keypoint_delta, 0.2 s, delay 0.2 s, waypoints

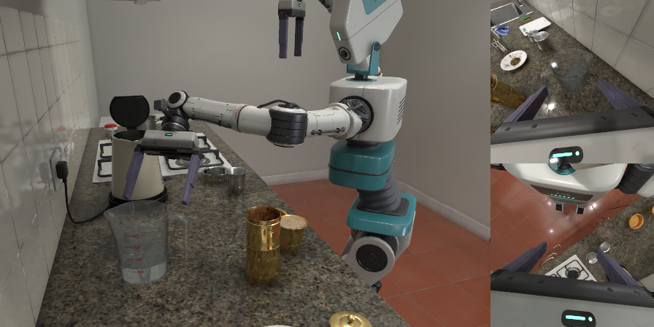R 154 62 1350, 0 100 0, -46 0 -89, 128. L -202 348 801, -14 67 -73, -98 0 19, 128. Camera 492, 0 32 95, 100 0 0

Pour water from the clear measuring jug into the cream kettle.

R500500500 L499509491499500501499500500
